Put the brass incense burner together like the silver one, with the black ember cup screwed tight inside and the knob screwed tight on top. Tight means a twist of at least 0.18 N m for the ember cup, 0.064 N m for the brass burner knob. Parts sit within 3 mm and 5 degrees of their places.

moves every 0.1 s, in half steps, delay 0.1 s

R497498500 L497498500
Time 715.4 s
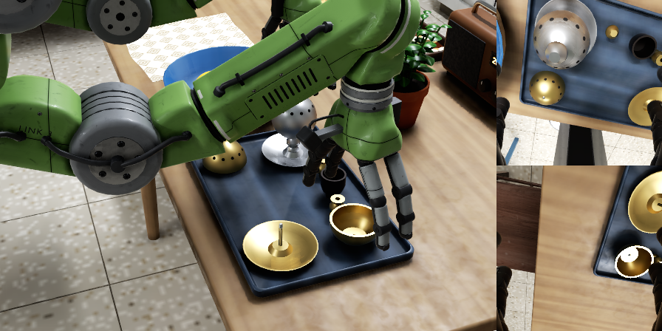C535 R530634422500600500446500584126t518426647i518574647m482574647r482426647e460599406 L516634515500600500554500416126t518574647i518426647m482426647r482574647e446599498

B499500495
B498501482
B497503464
B495505448
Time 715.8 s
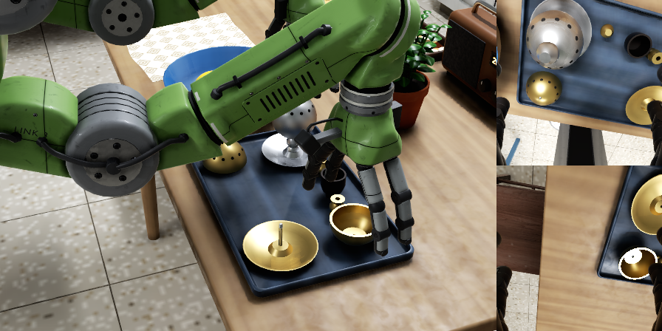C535 R529634418500600500449500586126t518426647i518574647m482574647r482426647e459599405 L518634511500600500551500414126t518574647i518426647m482426647r482574647e447599497

B494506437
B493506430
B493506429
B493505434
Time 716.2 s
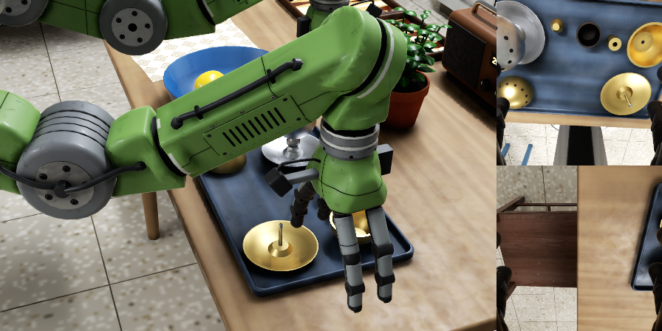C535 R521634395500600500465500594126t518426647i518574647m482574647r482426647e450599396 L527634489500600500535500406126t518574647i518426647m482426647r482574647e454599489

B494505444
B496503458
B498502476
hold
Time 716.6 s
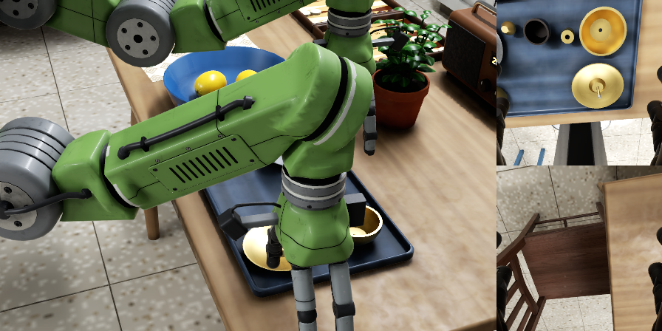C535 R511634378500600500479500598126t518426647i518574647m482574647r482426647e440599388 L531634470500600500521500402126t518574647i518426647m482426647r482574647e459599480

hold
hold
hold
hold
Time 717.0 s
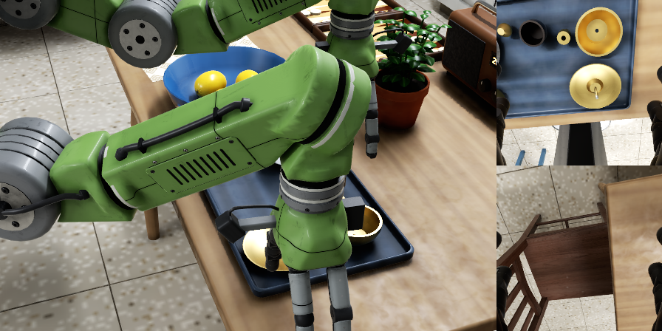C535 R511634377500600500480500598126t518426647i518574647m482574647r482426647e440599387 L531634469500600500520500402126t518574647i518426647m482426647r482574647e460599479

R504506522500506500500t500503500i500498500m500498500r500502500 L492492521
R513516548500512500500t500508500i500492500m500492500r500508500e512514510 L487486542
R521528575500520500500t500512500i500488500m500488500r500512500 L484482568
R526534595500526500500t500510500i500489500m500489500r500511500 L483478585
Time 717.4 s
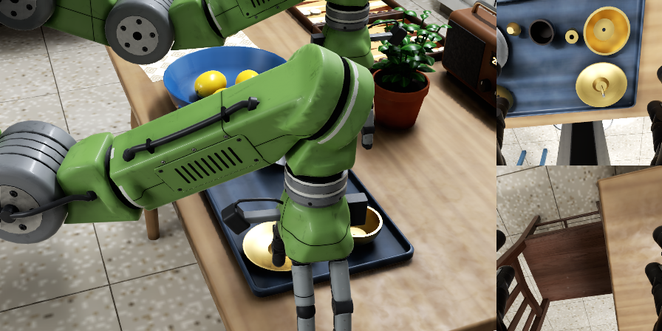C535 R513636383500600500485500599121t518432647i518568647m482568647r482432647e441600388 L530632474500600500520500402126t518574647i518426647m482426647r482574647e458598481

R531538605500530500500t500508500i500490500m500490500r500510500 L480476594
R532538608501530498500t500506500i500496500m500496500r500504500 L478472596
R531538607501530498500i500496500m500496500r500504500 L477474591
R531538607501528498500t500500501i500491501m500491501r500509501 L479476584
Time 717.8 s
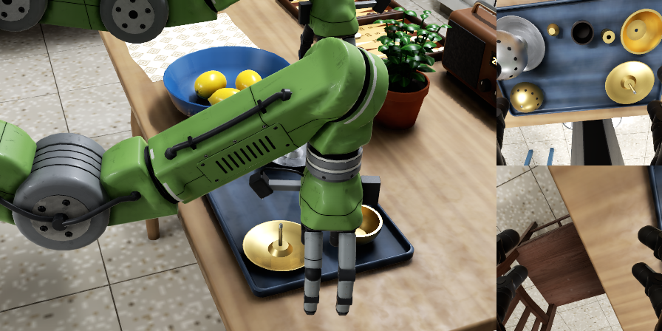C535 R520645404499600499506501600099t518443647i518558647m482558647r482442647e447608393 L526628493500600499520499402126t518574647i518426647m482426647r482574647e455594489

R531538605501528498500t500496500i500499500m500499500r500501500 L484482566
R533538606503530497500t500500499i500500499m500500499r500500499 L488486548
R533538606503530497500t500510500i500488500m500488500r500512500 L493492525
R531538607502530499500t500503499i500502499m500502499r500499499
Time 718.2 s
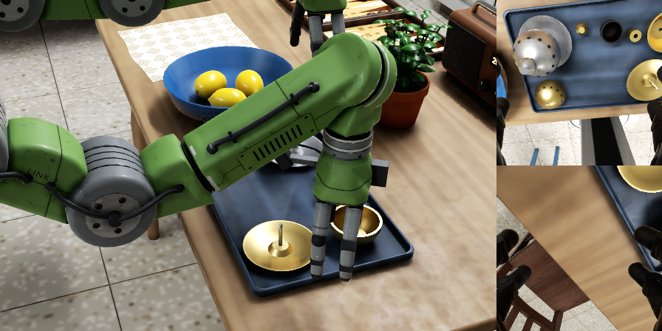C535 R527653426499600499526501597096t518442647i518554647m482554647r482445647e457614402 L523624506500600500520500402126t518574647i518426647m482426647r482574647e452590494

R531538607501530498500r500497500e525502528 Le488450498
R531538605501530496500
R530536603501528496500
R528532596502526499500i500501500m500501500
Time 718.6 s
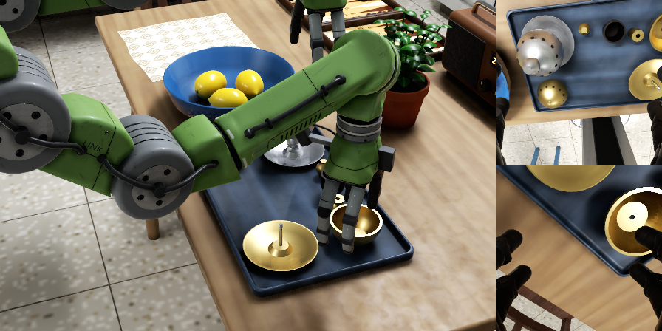C535 R534661448499600498546502589095t518444646i518555646m482555646r482445647e465613412 L523624506500600500521500402126t518574647i518426647m482426647r482574647e450583495

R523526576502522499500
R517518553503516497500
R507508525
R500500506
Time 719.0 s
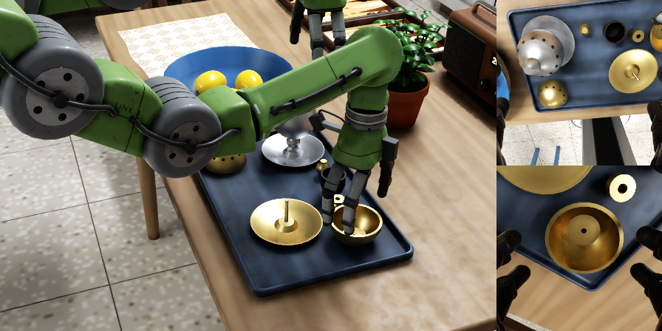C535 R538667462499600498557502582096t518444646i518556646m482556646r482445647e472606422 L524624507500600500521500402126t518574647i518426647m482426647r482574647e450583494

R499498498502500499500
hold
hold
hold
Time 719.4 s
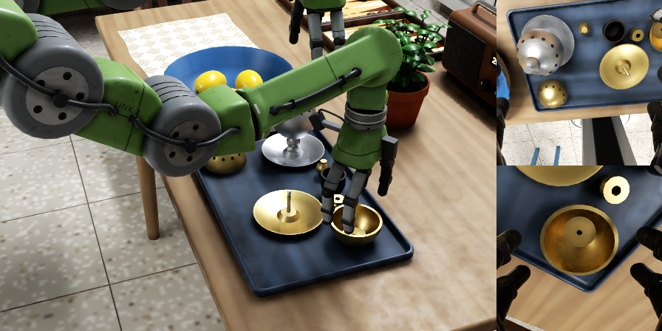C535 R538667463500600500558500582096t518444646i518556646m482556646r482445647e472605422 L523624506500600500521500402126t518574647i518426647m482426647r482574647e450583495

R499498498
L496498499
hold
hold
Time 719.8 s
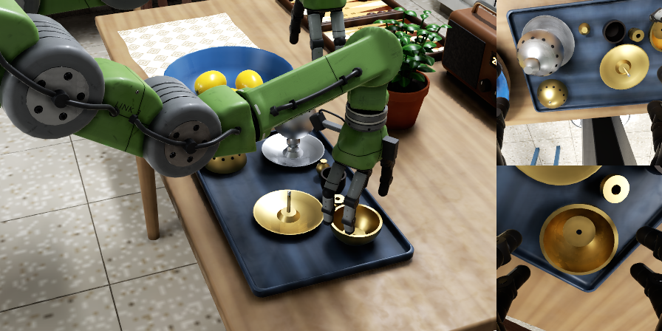C535 R538667463500600500558500582096t518444646i518556646m482556646r482445647e472605422 L523624506500600500520500402126t518574647i518426647m482426647r482574647e450583495

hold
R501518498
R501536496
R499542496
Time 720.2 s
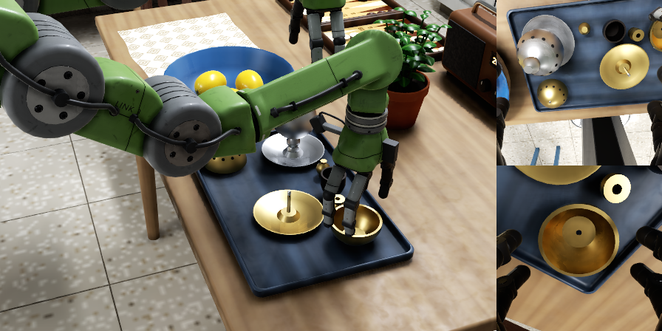C535 R539669463500600500558500582096t518444646i518556646m482556646r482445647e472605422 L523624506500600500521500402126t518574647i518426647m482426647r482574647e450583495

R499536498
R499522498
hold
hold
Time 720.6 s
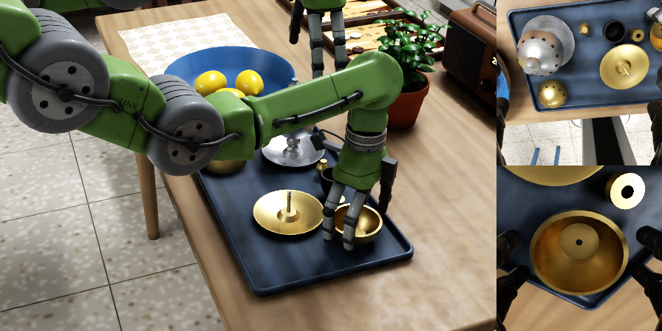C535 R539676462500600500558501582096t518444646i518556646m482556646r482445647e473605422 L523624506500600500521500402126t518574647i518426647m482426647r482574647e450583495

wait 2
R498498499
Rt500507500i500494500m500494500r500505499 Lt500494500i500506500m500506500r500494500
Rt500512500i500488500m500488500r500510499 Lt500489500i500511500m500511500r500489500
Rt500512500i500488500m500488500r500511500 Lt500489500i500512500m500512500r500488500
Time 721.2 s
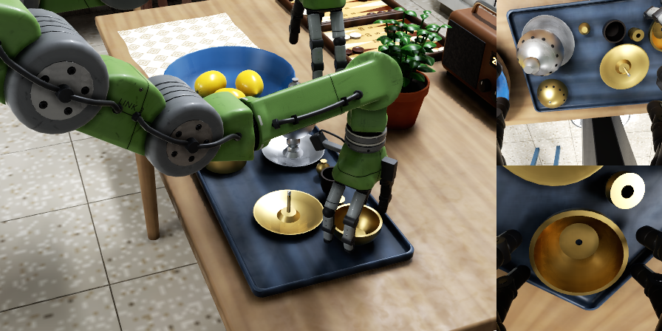C535 R539676462500600500558500582094t518445646i518555646m482555646r482446647e473605422 L523624506500600500521500402126t518573647i518427647m482427647r482573647e450583495

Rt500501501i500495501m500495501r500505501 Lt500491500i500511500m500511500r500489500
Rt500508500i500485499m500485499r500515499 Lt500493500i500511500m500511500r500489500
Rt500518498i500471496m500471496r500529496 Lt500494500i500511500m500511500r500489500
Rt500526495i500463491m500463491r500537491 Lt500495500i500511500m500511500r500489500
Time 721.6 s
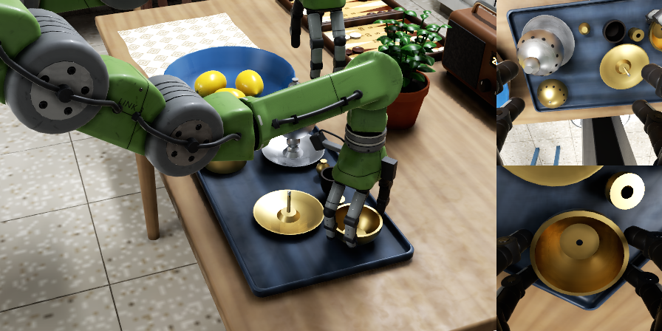C535 R539675462500600500558500582074t518455647i518544647m482544647r482456647e473605422 L523624506500600500521500402101t518559647i518442647m482442647r482558647e450583495

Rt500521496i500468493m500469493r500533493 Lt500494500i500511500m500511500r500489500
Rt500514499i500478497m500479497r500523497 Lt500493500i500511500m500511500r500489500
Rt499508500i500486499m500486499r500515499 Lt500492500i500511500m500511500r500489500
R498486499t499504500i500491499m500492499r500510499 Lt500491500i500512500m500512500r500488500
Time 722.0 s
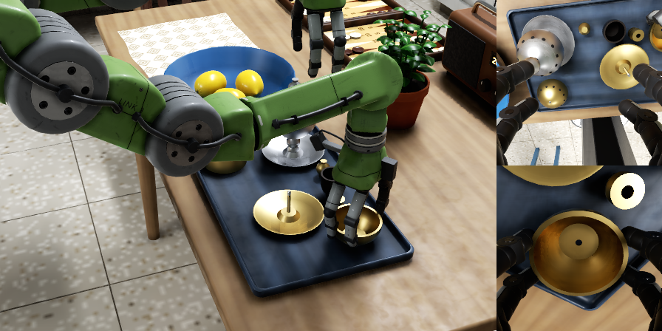C535 R539676462500600500558500582069t519457646i518542647m482542647r482457646e473605422 L523624506500600500521500402080t518552647i518456647m482456647r482544647e450583495

R496464499t499502500i500495500m500496500r500506500 Lt500491500i500512500m500512500r500488500
R499446489t500501500i500497500m500498500r500504500 L498506491500496500500t500491500i500512500m500512500r500488500
R504440474i500497500e501500496 L499518481500490500500t500490500i500506500m500506500r500494500e502508492
R510446447t500502500i500496500m500496500r500506500 L502538467500482500500t500488500i500506500m500506500r500494500e503522489
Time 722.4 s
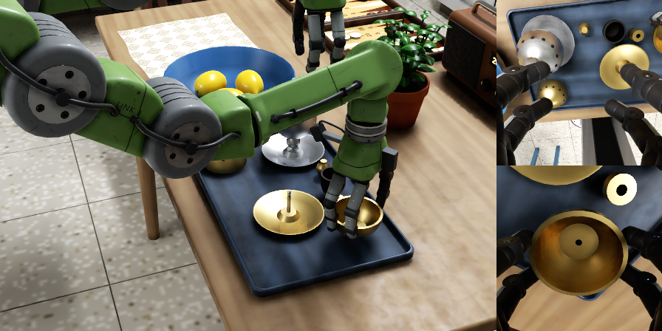C535 R539670462500600500558500582072t518455647i518543647m482543647r482456647e472606421 L523625506500600500521500402055t518541647i518469647m482469647r482531647e450584494

R516454419t500504500i500493500m500493500r500508500 L505554456500474500500t500488500
R519464401t500505499i500491499m500492499r500510499 L507566448501468498500t500497499i500507498m500507498r500493498
R520466399t500505500 L509570442501466498500t500490497i500517495m500517495r500483495
R518470411i500492499 L509572442501466498500t500498499i500502499m500502499r500498499
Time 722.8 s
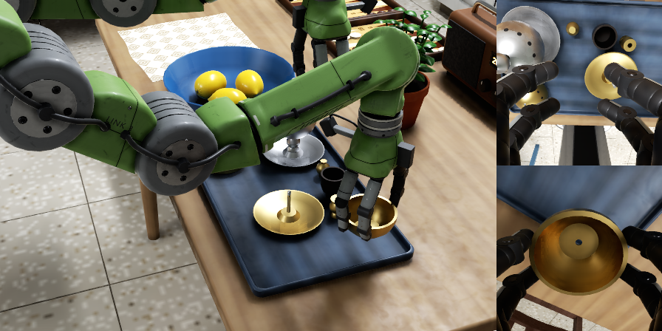C535 R542660448500600500558500582072t519456647i518543647m482543647r482456647e472608414 L525635498499600500538500407037t518528647i518475647m482475647r482525647e450590491

R512476431t500503500i500494500m500494500r500507500 L508572444501466498500t500492498i500507498m500507498r500493498
R507484456i500495500m500495500r500506500 L508572444499466498500t500501502i500491503m500491503r500509503
R502490480t500502500m500496500r500505500 L508572444499464498500i500493502m500493502r500507502
Rr500506500 L510570447501466498500
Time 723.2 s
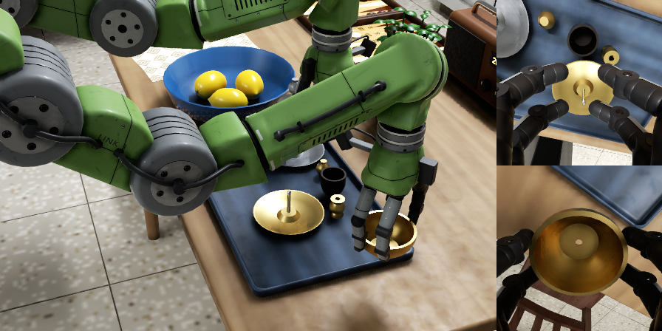C535 R545656433500600500557500582072t519456647i518543647m482543647r482456647e473608408 L527650486499600500559501419023t518522645i518483645m482483645r482517645e451599486

Rm500495500r500507500 L509566450501468498500t500501500
Rt499504500i500493500m500494500r500508500 L507554456499474498500
Rm500493500 L503540468499480498500
L502524480499488498500
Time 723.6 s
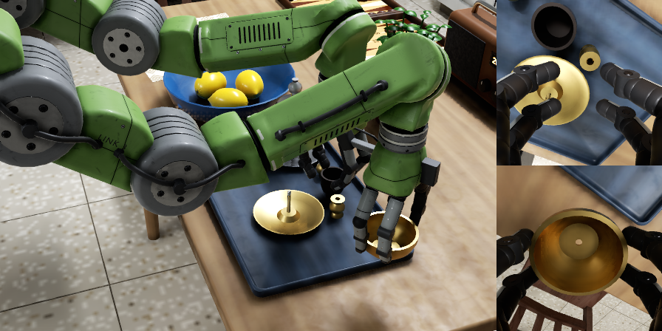C535 R545656433500600500558500582072t519455647i518543647m482543647r482456647e473608408 L529664476499600500575501434033t518525647i518476646m482476646r482524646e452604482

Rr500508499 L498510491
hold
hold
Rt500504500 L498498501500500500500
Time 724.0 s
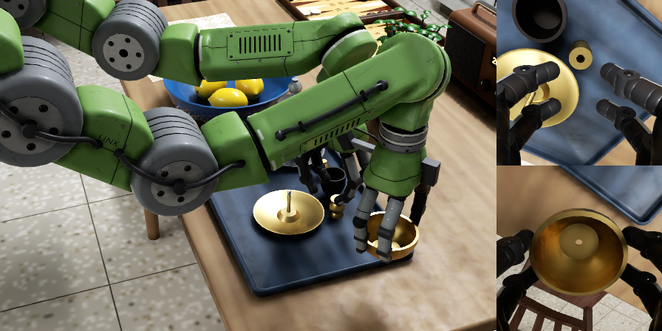C535 R545656433500600500558500582072t518456647i518543647m482543647r482456647e473608408 L530667474500600500579500438033t518525647i518476646m482476646r482524646e452605481

hold
R496496499 L498498499
hold
hold
hold
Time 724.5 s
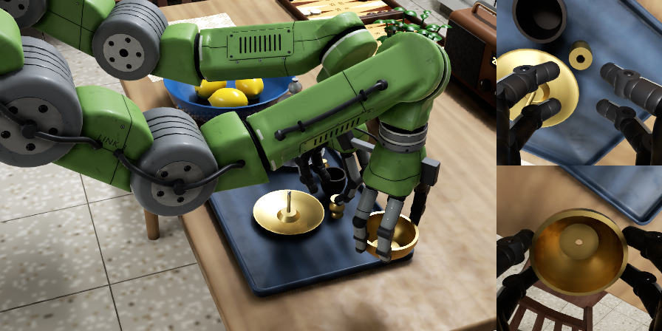C535 R545655433500600500558500582072t518456647i518543647m482543647r482456647e473608408 L530667474500600500579500438033t518525647i518476646m482476646r482524646e452605481

Rt500503500m500494500r500507500e506508502 L498518499e504514499
L500538500
L500546500
L500536500
Rt500504499i500493499m500493499r500508499 L496526501
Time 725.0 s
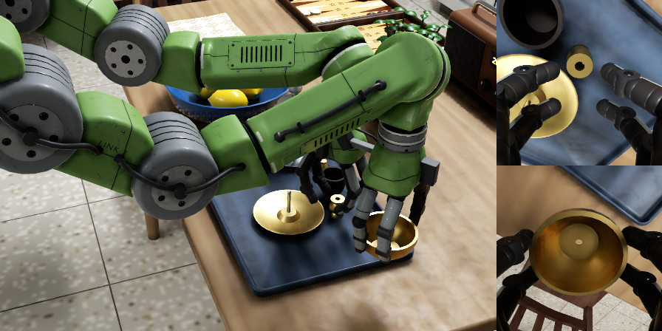C535 R545655433500600500558500582072t519456647i518543647m482543647r482456647e473610408 L530673474500600500579500438033t518525647i518476646m482476646r482524646e453607481

Rr500509499
hold
Rt500504500m500494500r500507500
Rt500502500i500495500m500496500r500505500 Lt500497500i500502500m500502500r500498500
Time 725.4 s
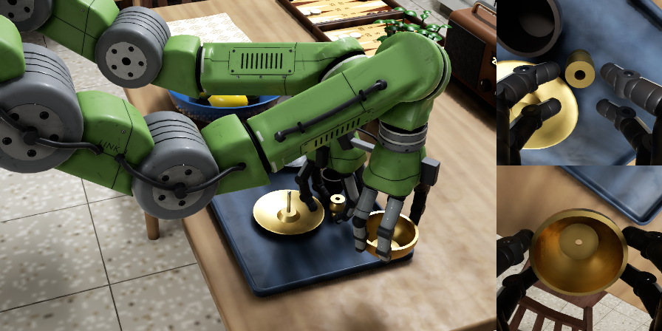C535 R545655433500600500558500582072t519456646i518543647m482543647r482456646e473610408 L530677474500600500579500438033t518525647i518476646m482476646r482524646e453608481

Ri500496500m500497500r500504500 Lt500492500i500508500m500508500r500492500
Rt500501500i500497500 L498498499500498500500t500488500i500512500m500512500r500488500
Rt500502500i500496500r500505500 Lt500494499i500509498m500509498r500491498
Ri500495500m500496500r500506500 Lt500499500i500501500m500501500r500499500
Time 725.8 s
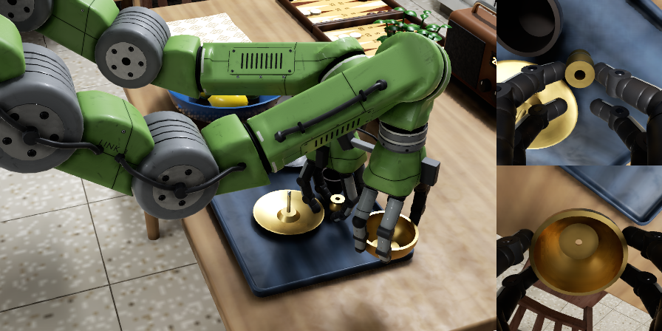C535 R545655433500600500558500582072t519455646i518543647m482543647r482456647e473610408 L530677474500600500579500439017t518516647i518483647m482484647r482516647e453608481

Rt499503501i500494500m500495500r500507500 Lm500502500r500498500
Rm500494500 Lt500489496i500513495m500512496r500488496
Rt500504500 Lt500480492i500527488m500525488r500475488
Rt500505499i500492499m500492499r500509499 L498494501t500476488i500534481m500530482r500470482
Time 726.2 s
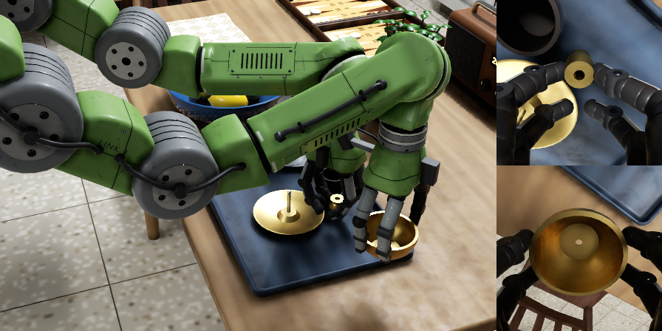C535 R545655433500600500558500582072t518455647i518543647m482543647r482456647e473610408 L530677474500600500579500439014t518515646i518484646m482491644r482509644e453608481

Rt500506499i500490499m500490499r500511499 L498474501t500480490i500531484m500520488r500480488
L494452500t500482491i500528486m500517491r500483491
Rt500504500i500492500m500493500r500508500 L480438498t500483493i500526488m500515493r500485493
Rt500503500i500494500m500495500r500507500 L457438496500502500500t500484493i500525488
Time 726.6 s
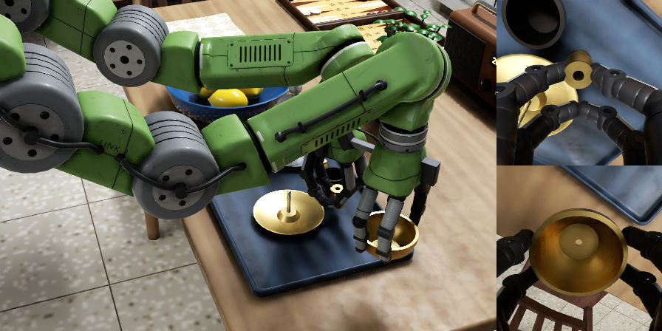C535 R545655433500600500558500582071t519456647i518543647m482542647r482456647e473610408 L529670474500600500579500439012t518513645i518485646m482495642r482505642e452608481

Rt500502500i500495500m500496500r500505500 L433442494t500485493i500524489m500514493r500486493
Ri500496500 L414450495t500486494i500523490m500513494r500487494
Ri500495500r500506500 L416468494t500487495i500521491m500511495r500489495
Rt500503500i500494500m500494500r500507500 L433482494m500510495r500490495
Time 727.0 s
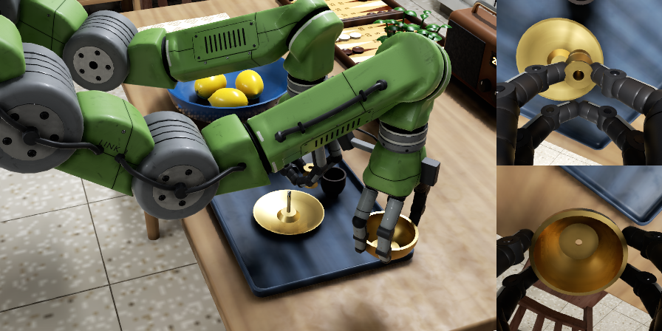C535 R545655433500600500558500582072t519455647i518543647m482543647r482456647e473610408 L516659473502600500579499438012t519513646i518485646m482495643r482505643e441610482

Rt500504500i500493500r500508500 L461494497t500488495i500520492
Lt500488495i500518493m500509496r500491496
Lt500489495i500517493m500508496r500492496
Lt500490496m500507497r500493497
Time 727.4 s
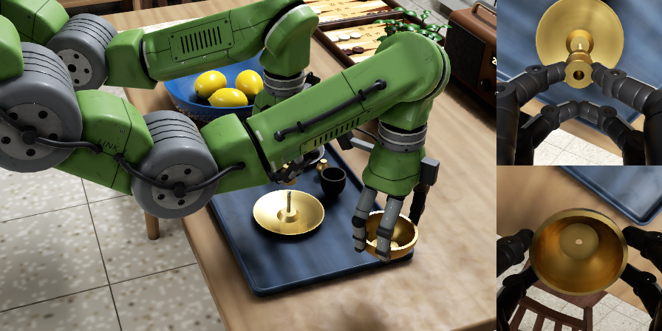C535 R545655433500600500558500582072t519456647i518543647m482543647r482456647e473609408 L509658472501600500579499438013t519514646i518485646m482494643r482506643e434611482

Li500516493m500506497r500494497
Li500516494
L496498501
hold
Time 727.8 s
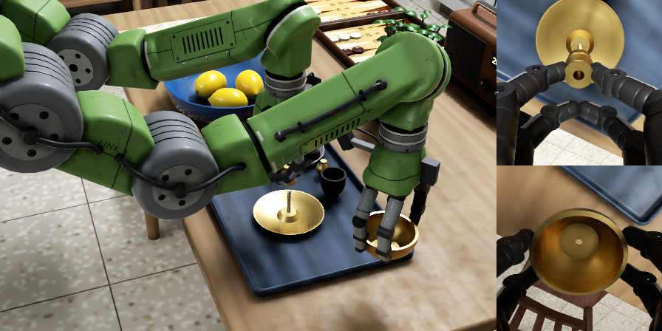C535 R545655433500600500558500582072t519456647i518543647m482543647r482456647e473610408 L509658472500600500579500438013t519514646i518485646m482494643r482506643e434611482

Lt500491497i500515494m500506498r500494498
Rt499503500
Rm501494499 Lt500491496m500505498r500495498
Lt500491496
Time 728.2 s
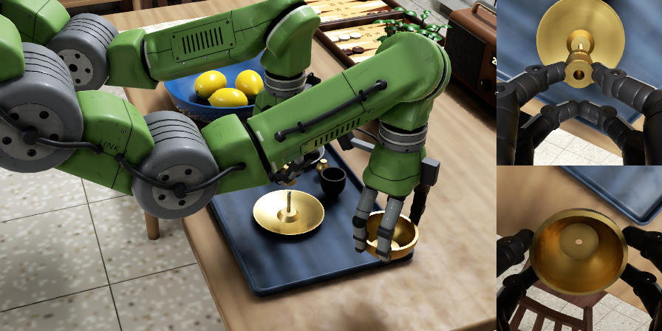C535 R545655433500600500558500582072t518456647i518543647m482543647r482456647e473610408 L509658472500600500579500438013t519514647i518485646m482494644r482506644e434611482

Ri501493499r501508499 L498504499t500492497i500513495m500504498r500496498
Rt500504500i501493499m501493500r501508499 L498514499m500503498r500497498
L501520498
L501520498
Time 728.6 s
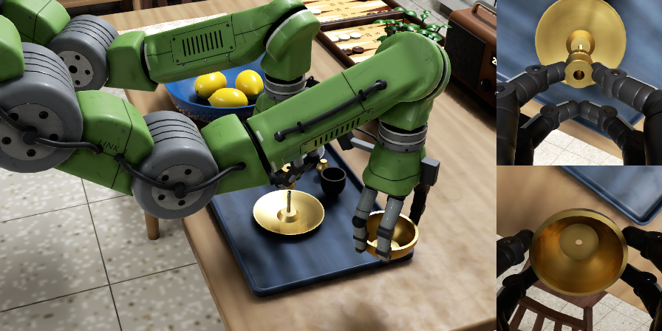C535 R545655433500600500558500582072t518456647i518543647m482543647r482456647e473610408 L509660472500600500579500438013t519514647i518485646m482494644r482506643e434612482

Rm501494500 L498518499
Rt500503500i501494500r501507500 L498520501t500491496i500515494m500505498r500495498
L498526501
L498534499t500490496m500506498r500494498
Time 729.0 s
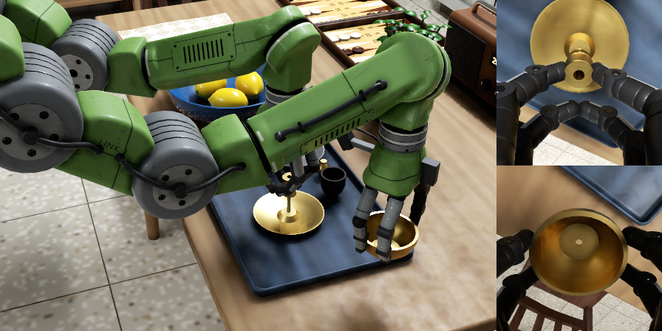C535 R545655433500600500558500582072t518456647i518543647m482543647r482456647e473610408 L510665472500600500579500438013t519514646i518485646m482494643r482506643e434613482

L496538499i500516493
Rt500504500i501493500r501508500 L498538499m500507497r500493497
Rm501493500 L498530501i500516494m500506497r500494497
L498514501
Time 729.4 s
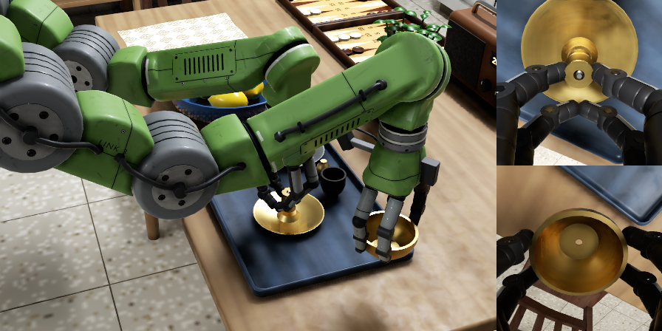C535 R545655433500600500558500582072t519456647i518543647m482543647r482456647e473610408 L510673472500600500579500438013t519514646i518485646m482494644r482506644e433616482

hold
hold
L498500499t500493497i500511496m500504498r500496498
L498500499500498500500t500498499i500504498m500501499r500499499
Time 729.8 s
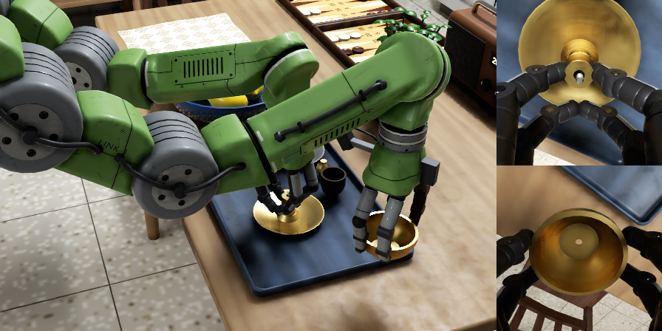C535 R545655433500600500558500582072t519456647i518543647m482543647r482456647e473610408 L509674472500600500579500438013t519514646i518485646m482494643r482506643e433616482

Lt500501500i500499500m500499500r500501500
Lt500501500i500499500m500499500r500501500
Lt500501500i500498500m500498500r500502500
Lt500502500i500498500m500498500r500502500
Lt500506500i500494500m500492501r500508501
R495496503 L498494501500502500500t500510500i500491500m500486502r500514502
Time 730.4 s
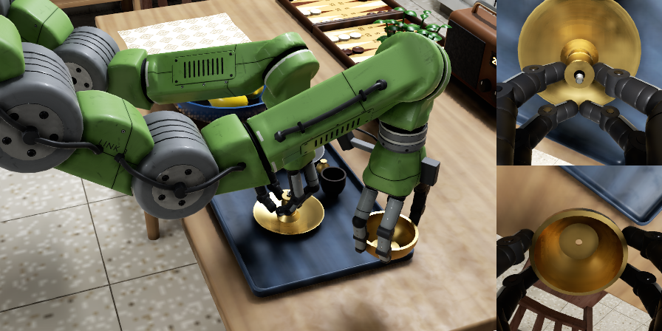C535 R545655433500600500558500582072t519456647i518543647m482543647r482456647e473610408 L509674472500600500579500439018t519517647i518482646m482492643r482508643e433616482

R484498518 L498474499t500507500i500494500m500487502r500513502
R468500538 L495452503t500503500m500490502r500510502
R451502560 L478444516
R438502573i501493499m501493499r501508499 L457450533m500497501r500503501
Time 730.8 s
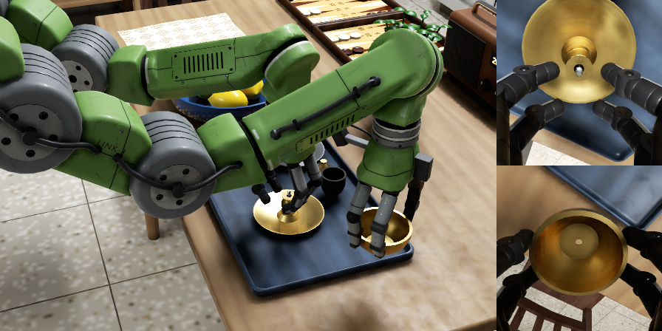C535 R542655436500600500558500582072t519456647i518543647m482543647r482456647e471610410 L509669472500600500579500438034t519525647i518475647m482478646r482522646e433615482

R433500584i501493499m501493499r501508499 L435470549
R431500586i501493499m501493499r501508499 L419488561
R431502586i501493500m501494500r501508500 L410498569m500499500
R433502584 L410500569
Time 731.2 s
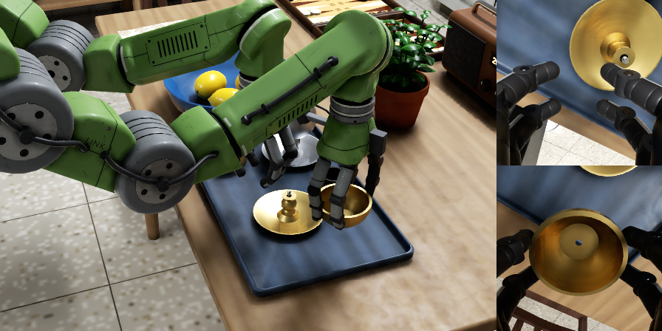C535 R529656453500600499558500582072t519456647i518543647m482543647r482456647e464613415 L498662481501600500579499438034t519525647i518475647m482476647r482524647e422615486

R435502583i501494500m501495500r501507500 L413502568
R439502578 L418502563
R451502560m501494500r501508500 L433502551
R465500542 L450500535
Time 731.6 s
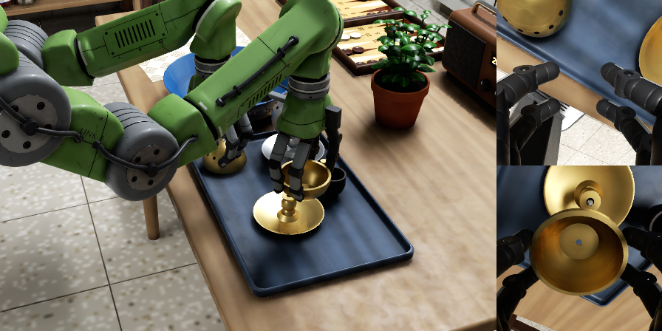C535 R516657470500600499558501582072t519456647i518543647m482543647r482456647e459614422 L480662495501600499579499438034t519525647i518475647m482475647r482524647e405616487

R481500521 L473500519
R492498506i501493499m501493499r501508499
Ri501493499m501493499r501508499
Ri501493499m501493499r501508499 L499500498
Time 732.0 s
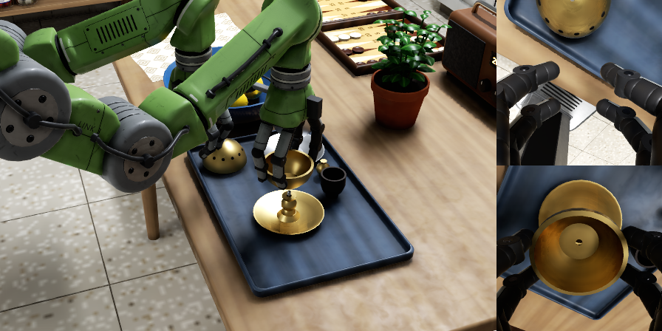C535 R512657476500600499558500582072t519456647i518543647m482543647r482456647e457614425 L474663500500600500579499438034t519525647i518475647m482475647r482524647e400615487

Ri501493500m501494500r501508500
Ri501494500m501494500r501507500
R501504498t500503500i501494500m501495500r501507500
R504514499i501494500m501494500r501507500
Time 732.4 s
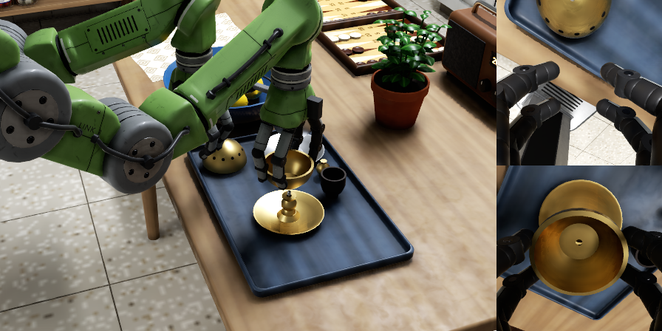C535 R512657476500600500558500582072t519456647i518543647m482543647r482456647e457614424 L474663500500600500579500438034t519525647i518475647m482475647r482524647e400615487

R504520499i501493500m501494500r501507500
R502520499i501493500m501493500r501508500
R501518498t499504500i501493500m501493500
R499518498i501492499m501493499r501509499
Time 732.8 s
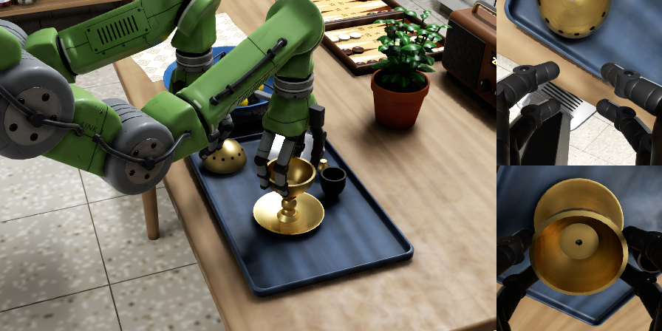C535 R513661476500600499558501582072t519456647i518543647m482543647r482456647e458614424 L474663500500600500579500438034t519525647i518475647m482475647r482524647e400615487

R497516497i501492499m501493499r501509499
Ri501492499m501493499r501509499
Ri501493500m501493500
Ri501493500m501494500r501508500
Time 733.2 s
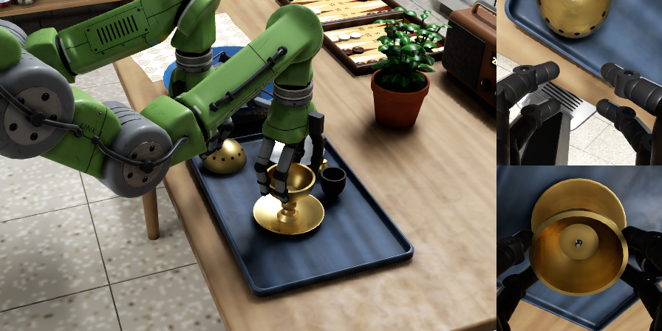C535 R513664476500600500558500582072t518456647i518543647m482543646r482456647e457615424 L474663500500600500579500438034t519525647i518475647m482475647r482524647e400615487

Ri501494500m501494500r501508500
Rt500502500i500497500m500497500r500504500 Lt500505500i500494500m500495500r500506500
Rt500499500i500499500m500499500r500501500 Lt500506500m500494500r500507500
Ri500501500m500501500r500499500
Rt500498500i500501500m500501500r500498500
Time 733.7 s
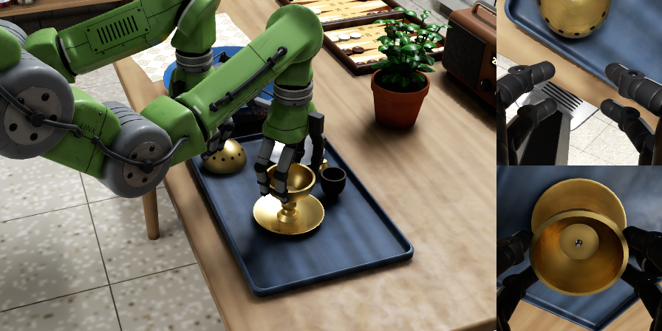C535 R513664476500600500558500582073t518455647i518544647m482544647r482456647e457615424 L474663500500600500579500438043t519530647i518471647m482471647r482529647e400615487

Rt500498500i500502500m500502500r500498500 Li500499500r500501500
Rt500497500i500503500m500503500r500497500
Rt500493500i500508500m500509500r500493500
Rt500494500m500508500
hold
